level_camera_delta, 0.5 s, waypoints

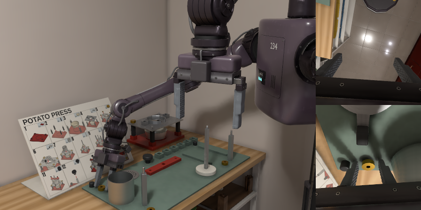R -205 588 1079, -24 91 -35, 84 0 -55, 42. L 95 192 621, 0 100 0, 84 0 -54, 110. Base. Camera 615, 0 26 97, 100 1 0

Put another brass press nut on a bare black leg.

R499500500500500500458 L500500500 B500500500
